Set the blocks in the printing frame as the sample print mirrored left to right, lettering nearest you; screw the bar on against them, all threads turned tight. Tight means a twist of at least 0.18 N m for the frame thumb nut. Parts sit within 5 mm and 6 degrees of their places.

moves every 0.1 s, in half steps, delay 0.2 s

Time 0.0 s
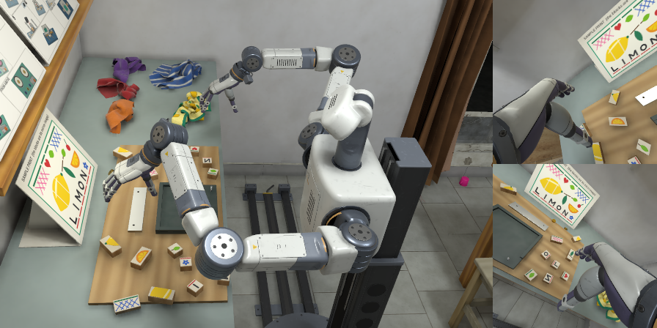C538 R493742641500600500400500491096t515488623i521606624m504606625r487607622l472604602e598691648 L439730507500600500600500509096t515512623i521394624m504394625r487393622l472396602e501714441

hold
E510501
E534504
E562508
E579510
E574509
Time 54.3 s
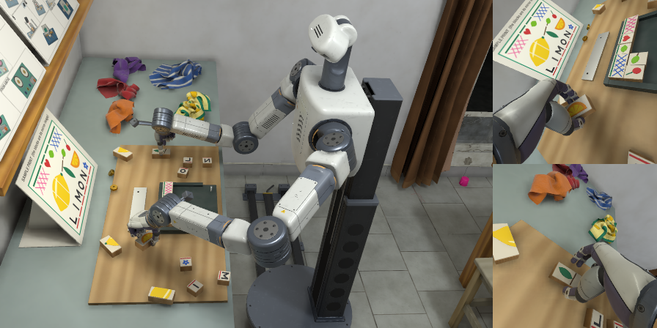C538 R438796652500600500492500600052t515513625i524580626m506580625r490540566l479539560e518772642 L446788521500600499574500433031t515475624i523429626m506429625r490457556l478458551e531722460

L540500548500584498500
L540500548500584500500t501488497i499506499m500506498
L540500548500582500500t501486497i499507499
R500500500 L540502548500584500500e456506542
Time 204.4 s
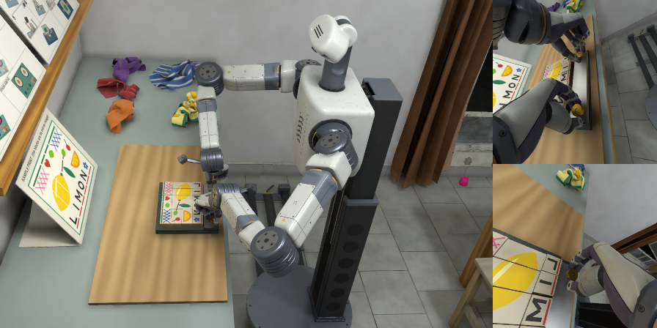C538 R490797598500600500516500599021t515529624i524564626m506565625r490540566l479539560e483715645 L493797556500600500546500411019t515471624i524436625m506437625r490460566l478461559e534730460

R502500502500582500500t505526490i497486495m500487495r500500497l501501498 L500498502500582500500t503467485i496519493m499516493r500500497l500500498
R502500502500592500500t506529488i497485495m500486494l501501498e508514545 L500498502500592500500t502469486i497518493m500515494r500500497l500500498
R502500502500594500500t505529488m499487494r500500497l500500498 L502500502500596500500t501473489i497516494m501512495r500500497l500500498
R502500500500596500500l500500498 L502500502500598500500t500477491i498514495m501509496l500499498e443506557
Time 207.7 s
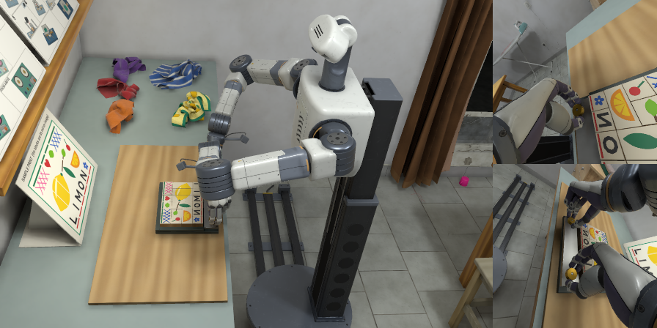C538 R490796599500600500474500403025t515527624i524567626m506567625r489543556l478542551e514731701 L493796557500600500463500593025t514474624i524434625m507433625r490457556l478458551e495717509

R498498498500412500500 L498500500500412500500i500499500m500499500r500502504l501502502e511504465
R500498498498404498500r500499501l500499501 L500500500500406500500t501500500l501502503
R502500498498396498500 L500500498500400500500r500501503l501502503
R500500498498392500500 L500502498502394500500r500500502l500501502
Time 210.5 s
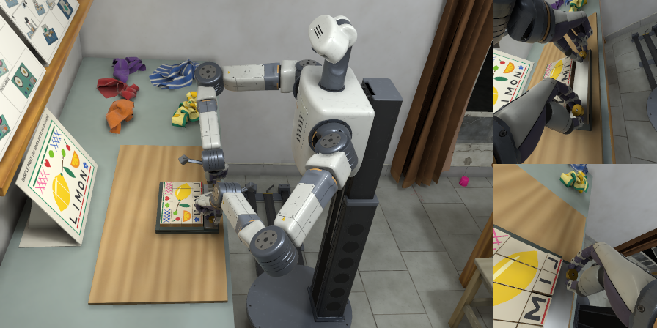C538 R490797598500600500508500600021t515528625i524563626m506564626r490540566l479539559e483715645 L493797556500600500553500415021t515472624i524437626m507437626r490460566l479461560e534730460

R500500500500568500500t502519494m500492497l501500497 L500500502500568500500t504468487l501500497
R500500502500572500500t503519494i498490497r500500497 L500500502500572500500t503470488i497517494r500500497l501500497e458462518
R502500502500574500500t503517495r500500497l501501497 L500498502500574500500t503471488i497515495m499514494r500500497
R502500502500582500500t503516495i498491497m499493497e507512539 L500500500500584500500t503472489m499513495l500500498
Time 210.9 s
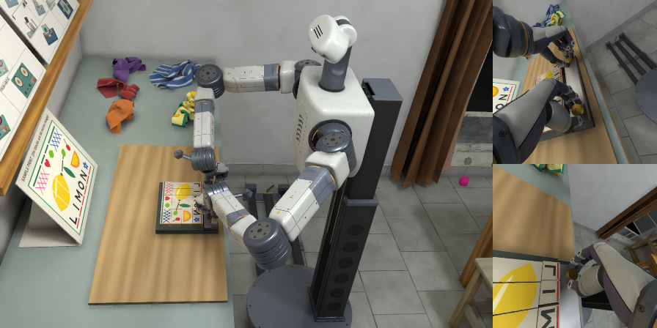C538 R490797598500600500543500590018t514530624i525562625m506564625r490540563l479539557e484718647 L493797556500600500520500402016t515469624i525438625m506438624r490460563l479461557e530725461

R502500500500592500500r500500497l500500498 L500500500502594498500t502475491i497514496m500511496r500500497l500500498
R500500500498598500500t503518494l500500498 L500500502502600498500t502478492i497513496m500510496l500500498
R500500500498598500500t502517495m500494498r500501497l500500498e518512568 L500500502500600500500t501480493i498512496m500510496r500499497l500499498
R502500502500598500500t502514496i498492498m500496499l500501498 L502500502500600500500t501483495i498510497m500508497
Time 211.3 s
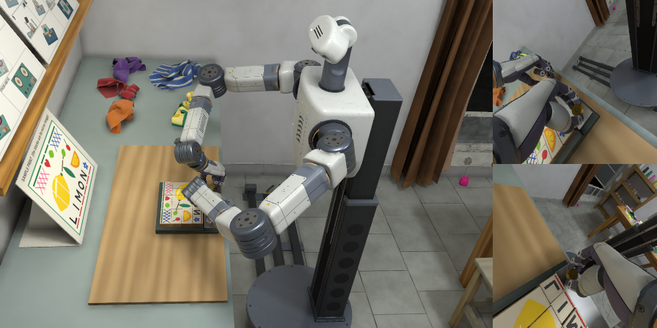C538 R490797598500600501588500548018t515530624i524562625m506563625r490540560l479540554e485721654 L493797556500600500460500408017t515469624i524437626m506438625r490460560l479461554e521723468

R502498500500598500500 L502500500500600500500t500484495m500507497l500499499e441496575
R502500500498598500500m500495498r500501499l500501499 L500500500498600500500t500485495i499509497m500506497r500499499l500499499
R502500500498598500500t502513496i499492497l500501499e537500582 L500500500498600502500t500486496i499508498m500506498
R500498500500598500500r500501499 L500500500500600500500t500484495i499509497r500499499l500499499e455484576
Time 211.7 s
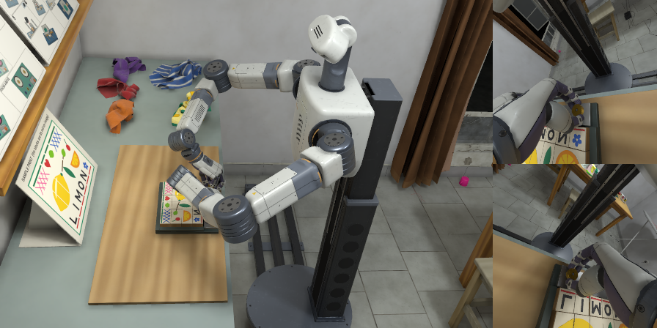C538 R490797599500600501598500480018t516530624i524563626m506563625r490541557l478541552e490724669 L493797556500600501410501457018t516470624i523437626m506438625r490459557l479460552e510725481

R500500500500600500500m500496498r499501499 L500500500500602500500t500481494i498511496m500508497r499499499l500499499
R500500500500600500500t502516494i498491497m500494497r499502499 L500500500498602502500e466478569
R500500502500598502500t502515495i498492497m500495498 L500500500498598502500r500499499
R500500500500592502500t502517495i498491497m500494498 L500500500498592500500m500509496
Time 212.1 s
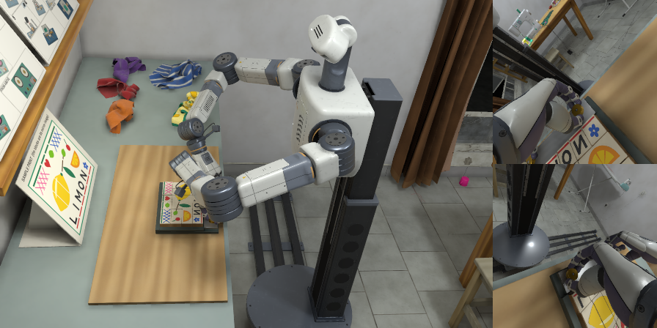C538 R490797599500600501560500420018t515530624i524562625m506563625r490542556l478541551e498723686 L493797556500600501404500527017t515470624i524437625m506438625r490458556l478459551e501722496

R500498500500584500500t502519494i498488496m500492497 L500500500500584500500e485480539
R500498500498566500500t503524491i497486495m500489495e532514529 L500500500500568500500
R500498500498548500500t503519494i498488497m500491497 L500500500500548502500t502480493
R498498500500528500500 L500498500500526502500
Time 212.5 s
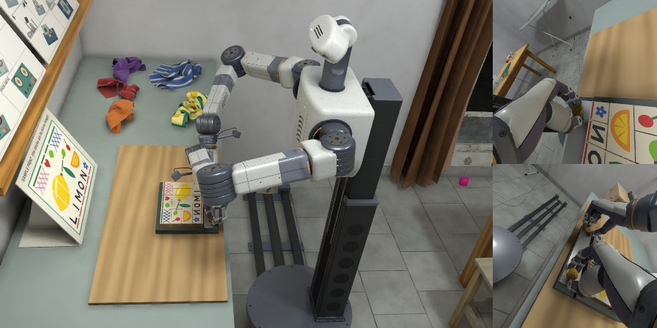C538 R490797599500600501502501400018t515531624i524563625m506564625r490543556l478542551e505721696 L493797556501600500438500579017t514470624i524438625m506438625r490457556l478458551e496718506

Ri498488496m499492497 L500498500500510500500
Rt503518494i498489496 Lt502479493i498511496m500510496
Rt502516495i498490497m500494498
Ri498491497
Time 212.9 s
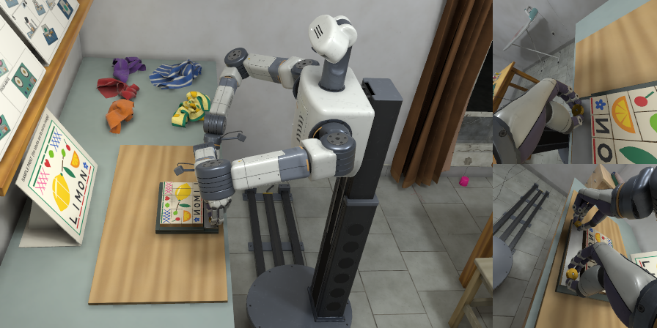C538 R490797599501600500485500401018t515530624i524562625m506563625r490543556l478542551e509724699 L494797556500600500453500588017t515470624i524437625m506438625r490457556l478458551e495716509

Rt501508498i499495499m500497499 Lt501489497i499506498m499505498
R500498500500498500500t499500500i500499500m499500500 L500498500500496500500t500500499i500500501m499500500
Rt500498500i500502500m499502500 L498498500t500502500i500498500m500498500
R500496502500498500500t500497500i500503500m500503500 L498496502t500503500i500496500m500496500
R500494502500488500500 L498494502500490500500i500497499
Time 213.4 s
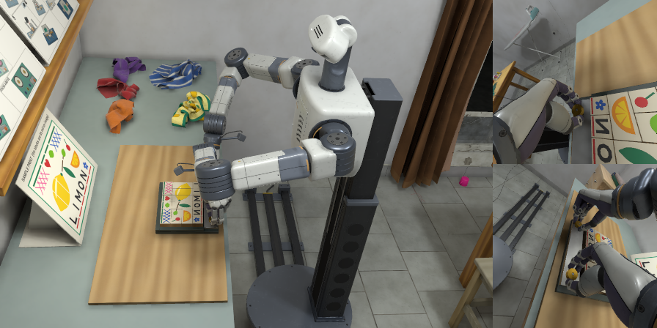C538 R490797599500600500486500401020t515529624i525563626m506564625r490543556l478542551e509724699 L493797556500600500451500587020t514471624i524436626m506437626r490457556l478458551e495716509

R500492500500470500500 L498492500500470500500
R500496498500450500500 L498494498500450500500
R498498498500434500500 L498498498500432500500m500499500r500501502l500501501
R498500498500422500500 L500500498500422500500r500500503l500500503e513514465
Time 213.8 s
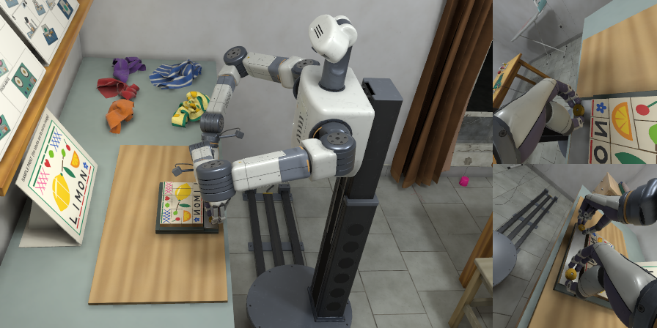C538 R490796599500600500500500400025t515527624i525566626m506567625r490543556l478542551e508722698 L493796557500600500440500580025t514473624i524433625m506433626r490457556l478458551e496716508

R498498500500412500500i500502500r500499502l500499501 L500502498500412500500
R500498500500404500500 L500500500500406500500r500500503l500500503
R500500498500400498500l500500501 L500500498500402500500r500500504l500500503e530514436
R500500496500398498500r500500502l501500502 L500500498500400500500r500502506l501503504
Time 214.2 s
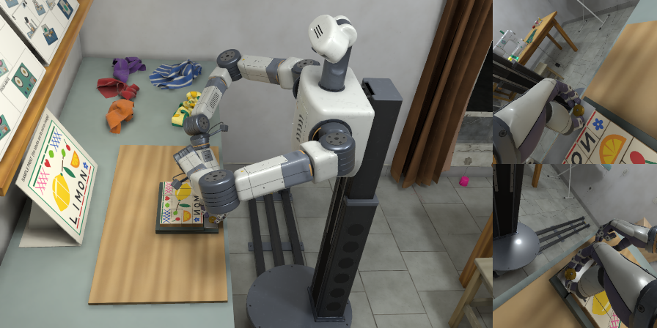C538 R490795599500600500555500416026t515526624i525567626m506567625r490542557l478541552e501722691 L493796556500600500406500533026t514474624i524433625m506432626r490457559l478458553e498720500

R498500498500400500500l501499502e457498418 L500500498502402500500r500502504l501502503e541504425
R500500498500400502500i499500499r500498503l501498503 L502500498502402500500r500502503l501501503
R500500500500400500500m500501500r500498504l501498503 L502498498500402502500
R500502500500400500500l501499503e471488419 L502500498500400500500r500500501e555498426
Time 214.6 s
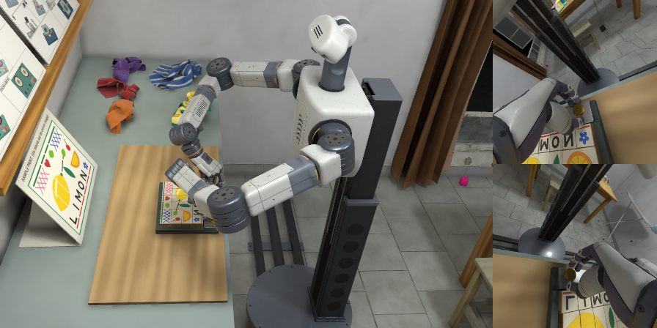C538 R489795599500600500597500474026t515526624i525568626m506567625r490542559l478540554e492724675 L493796556500600500407500462026t514474624i524433625m506432626r490460564l478461557e505722487

R500502500500400502500r500499503 L502500500500400500500r500500501l500500501
R500500498502402502500r500500502l500500502 L500500500500402502500
R500500500502408500500r500500502e485484440 L502500500502410502500e549484450
R500500500500418500500r500500502l500500502 L502498500502420502500
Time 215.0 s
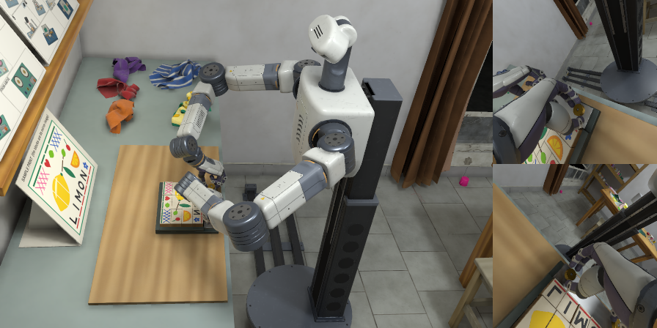C538 R490795598500600499590500544027t515526624i524568625m506568625r490540563l479539557e486722660 L493796556501600499455499411026t514474624i524433625m506432626r490460566l479461559e516722472

R500502500500424500500r500500502e491478463 L502500500500424500500
R502506500500426500500e490462457 L504504502500426500500e540522473
R500506500500426502500 L504506502502426500500e554562479
R500506498500438502500 L502506498502434500500e558576485
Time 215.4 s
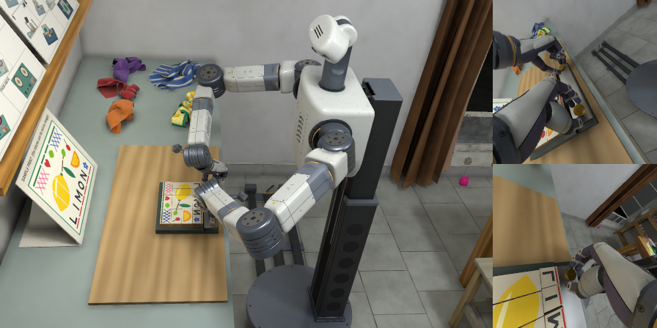C538 R490796598501600500549500587027t515526624i524568625m506568625r490540566l478538559e484719650 L493796556500600499512499401026t514474624i524433625m506432626r490460566l479461559e525718463

R502504498500452500500 L498506498500448500500
R500504500500470500500 L496504500500468500500
hold
hold
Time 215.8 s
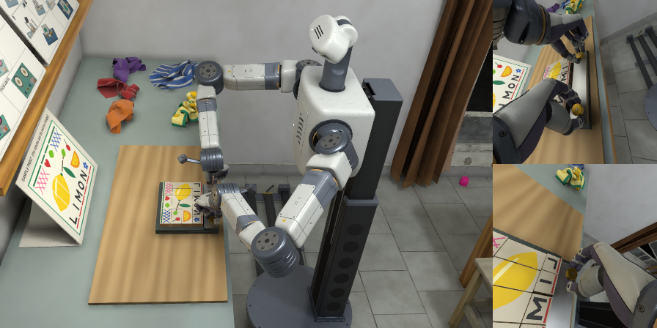C538 R490797598500600500510500600027t515526624i524568625m506568625r490540566l478539559e483713644 L494797556501600500552500414026t514474624i524433625m506432626r490460566l479461559e535730460

hold
hold
hold
R500500502t500505500i500496500m500495500 L500500502t501496501i499504501m500505500
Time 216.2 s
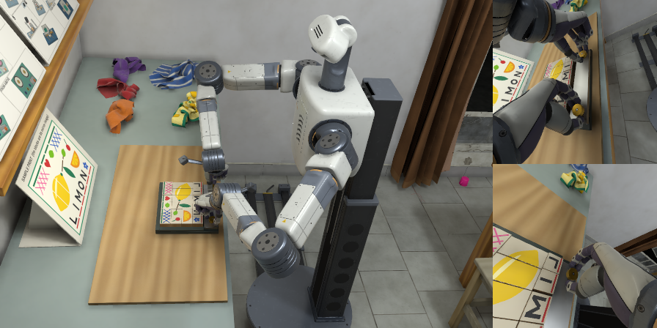C538 R490797598500600500507500600027t515526624i524568625m506568625r490540566l478539559e483713643 L493797556500600500554500416026t514474624i524433625m506432626r490460566l479461559e535732460

R500500504
R500500502500502500500m500495500 L500500502500502500500t500496500i499505500m500505500
R500500502500510500500t500499500i500496500m501500500 L500500502500510500500t501494498i500503499m500502499
R502500500500534500500t501514496i499495499m500494497r500500499l500501499e502506504 L500502500498534500500t502482494i499508497m500507496r500499498l500500498
R500500500500558500500t503528489i498489496m499487494r500500497l501501498 L500502500498558500500t503474491i498512496m500510495r500500497l501500497
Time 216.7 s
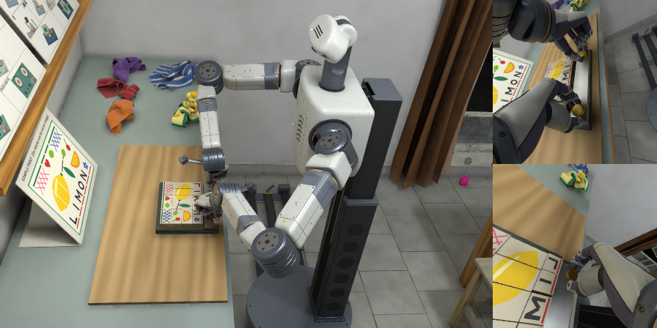C538 R490797598500600500508500600021t515528625i524564625m506564626r490540566l478539559e483713644 L493797556500600500553500415021t515472625i524436626m506436626r490460566l479461559e535731460

R500500500500572498500t504532487i498488495m499485493l501501497 L500500502500572500500t502476491i498512496m500511495
R500500502500576498500t502523492i499491497m500489496r500500497 L500498502502578500500t502474490i498513495m499511495r500500497l501499497
R502498502500580500500t503527490i498488496m500487495r500500497l501500498e505514537 L500500502500582500500r500500497
R502498502500592500500t503529488i498487496m500486494r500500497l500500498 L500500502500592500500l500500498
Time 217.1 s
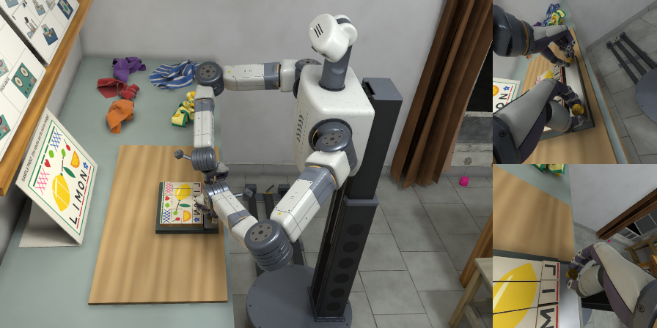C538 R490797598500600500543500590017t515531624i523563625m506563625r490540564l479539557e483716646 L493797556500600499521499402017t516469624i524437625m506437625r490460563l479461557e530725462

R502500502500598500500i498488496r500500497l500500498e511514557 L500498502500598500500r500500497l500500498
R502500502500600500500t503527489i498489496m499488494r500501497l500500498 L500498502500602498500t501476491l500500498
R502498502500602500500t503525491i498490497m499489495r500501497l500501498 L502498502500604498500e438504571
R502498502498600500500t502523492i498491497l500501498 L502498502500602500500t501477491i498512496m501510496r499499498l500499498
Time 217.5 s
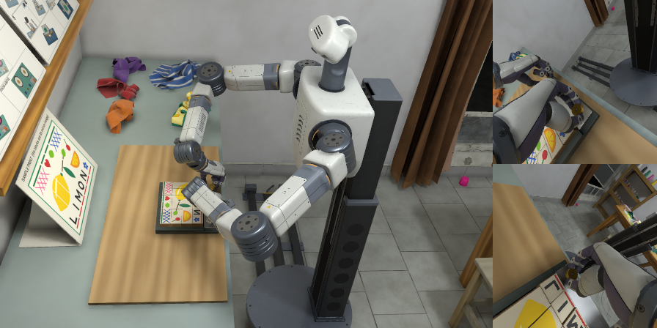C538 R490797598500600500588500548017t515531624i524563625m507563625r490540560l479540555e485719656 L493797556500600500459499409017t516469624i524437625m505438624r491460560l479460554e520726469

R502498502498600500500t502522492m500490496r500501498l500501498e531502583 L502498502500600500500e443494575
R504500500500602500500t502521493i499491497m500491496 L502498502498602500500t501478491m500509496
R502500500500600502500t502520493i499492497r500501499l500501499 L502498502498602500500t500478492i498511496r500499499l500499499e451484578
R502498500500600502500r500501499 L502498500498604500500e455476576
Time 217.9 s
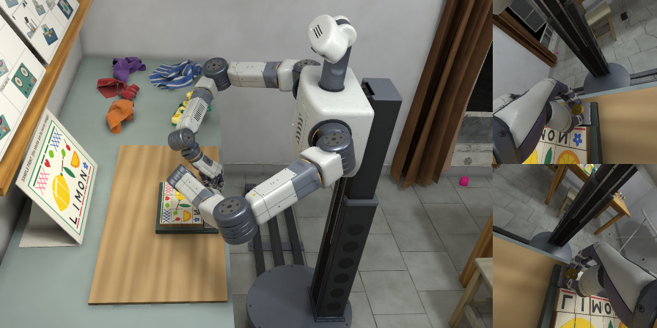C538 R490797599501600500597500477017t515531624i523563625m506563625r490541557l478541552e490722672 L493797556500600501409500459017t516469624i524437625m506437625r490459558l479459552e509726483

R502498500498598502500 L502498500498602500500t500477491i498512496r500499499
R502498500498598500500r499501499e540480566 L502498500498600500500t500476491i498513496m500510496r500499499e473480560
R502500500500594500500t504526490i498489496m499487494 L502498500498596500500t499475490i498514495
R502500500500586500500i498488496m499486494 L500498498500586502500t497474490i498515495r500499499
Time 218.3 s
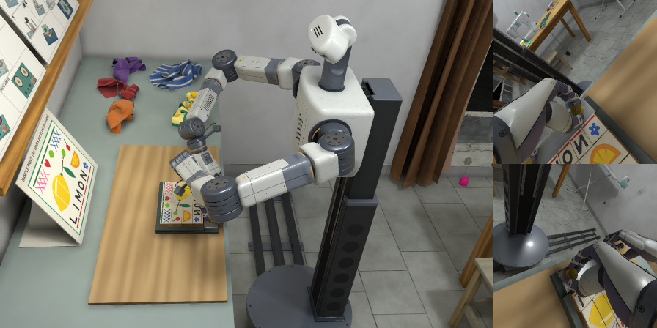C538 R490797599500600501558501419018t515531624i524563625m506564625r490542556l478542551e498721688 L493797557500600501405500530017t517469624i524436625m505438624r490458557l478458551e500722498

R502498498500576500500t506524491i498489497r500501500e537516539 L500498498500576502500
R500498498498560500500t507527489i498488496m499485494e540544530 L498498498498560500500t494475490
R498498500498544500500t509527489i498489496 L498498498498544500500
R496498500500526502500t510525490i498491497m500485494 L496498496500524500500t495477491i498514495m501506497
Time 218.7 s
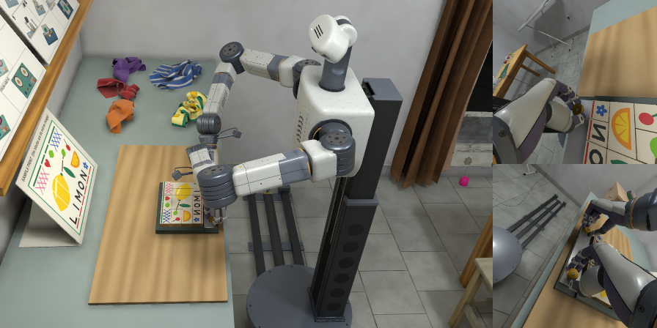C538 R490797599501600501501501400017t511531624i524562624m506564625r490543556l478542551e505718697 L494797557500600501440499580016t520469624i523436625m505440624r490457556l478458551e497719506

Rt511523491m500486494 Lt494478491m501505497
R498498498t511522492 Lt493479492m501505498
Rt511521492m500489495 Lt494478492
Rt511521493m500490496 Lt494477491m501507497
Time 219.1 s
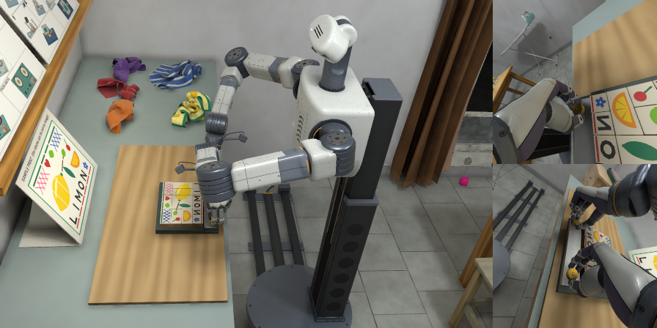C538 R490797599500600500480500402017t511532623i524563625m506563625r490543556l478542551e509724699 L494797557501600500458500591016t518469624i523436625m505439624r490457556l478458551e496718508

Ri498490497 L498500498500500502500
Rt506514496i498494498m500493497 Lt496484495i499509498m500505498
R502498498500504498500t500504499i500499499m500498499 L498498498500502502500t499496499i500502499m500501499
Rt496499500i500502500m500501500 Lt500501500i500498500m500499500
R500500500t497497500i500504500m500503500 Lt500503500i500497500m500497500
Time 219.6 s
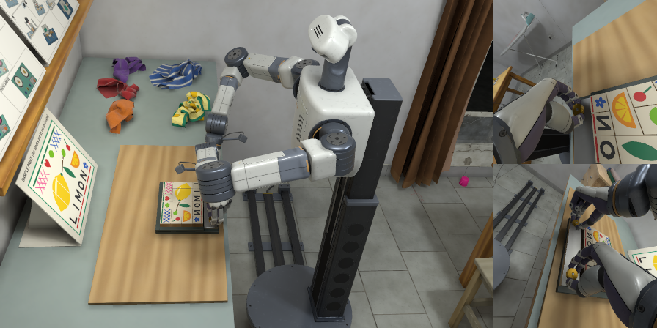C538 R490797599500600500480500402017t516531624i524563625m506563625r490543556l478542551e509724699 L494797557501600500458500591017t517469624i523436625m506439624r490457556l478458551e496718508

L496500500i500497500
R498500502i500501500 Li500499500
R498500500502490500500 L498500500500490500500i500501500m500499500
R498500500502464500500t501499500r500499502l500499501e477470486 L498500500500464500500i500501500e503506488
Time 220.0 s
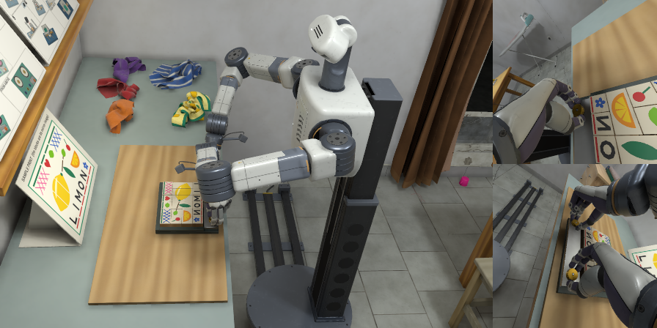C538 R490797599501600500479500402024t512528624i524567625m506566625r490543556l478542551e509724699 L493797556500600500459500591023t517472624i524433625m505436625r490457556l478458551e496717508

R500502500500440500500t502499500i500500501m500501500r500500504l500500503 L498502498500440500500
R496500500500428500500r500499504l501498505 L498502498500428500500
R498500500500420500500r500500504 L500500500500420500500e513514467
R500498498498414500500l500500502 L500500500500414500500m500501500
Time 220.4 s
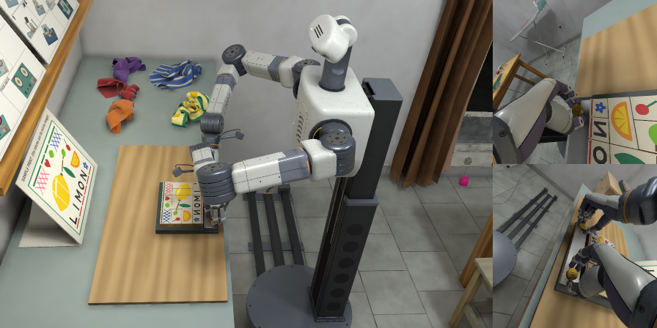C538 R490797599500600501501501400025t513527624i524567625m506567625r490542558l478541552e505719697 L493797556500600500439500579024t517473624i524433625m505434625r490457556l478458551e496719507

R502500498498434500500r500500502l500500502 L500500500500436500500
R500500498498468498500r500500502 L500500498502470500500
Rt501499500i500501500 L500500500502494500500m500502499
Rr500500502l501500501
